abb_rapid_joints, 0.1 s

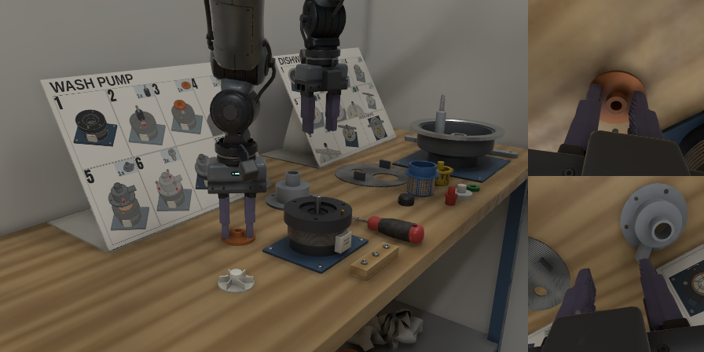R joints 104 21 -126 82 -61 17 -6, 562 -172 151, 0 0 -100, 39 92 0, 46. L joints 84 10 -121 66 -58 7 104, 545 96 18, 0 0 -100, -72 -69 0, 30. Torso joints 585. Base. Camera -4 689 374, 61 -73 -31, -77 -64 0
T_ROB_R: MoveAbsJ [103.7,20.9,-126.0,81.7,-60.9,16.9,-6.1], vmax, fine, tool0;
T_ROB_R: g_MoveTo 45.6;
T_ROB_L: MoveAbsJ [84.2,9.6,-120.9,66.3,-58.4,6.9,104.1], vmax, fine, tool0;
T_ROB_L: g_MoveTo 30.1;
Set_torso [585.1];
Set_base [0.0,0.0,0.0];

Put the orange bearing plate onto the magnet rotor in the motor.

T_ROB_R: MoveAbsJ [103.8,21.0,-126.0,81.8,-60.9,16.9,-6.0], vmax, fine, tool0;
T_ROB_L: MoveAbsJ [84.1,9.6,-120.9,66.3,-58.3,6.9,104.1], vmax, fine, tool0;
T_ROB_L: g_MoveTo 0.1;
Set_base [-0.1,0.2,0.0];
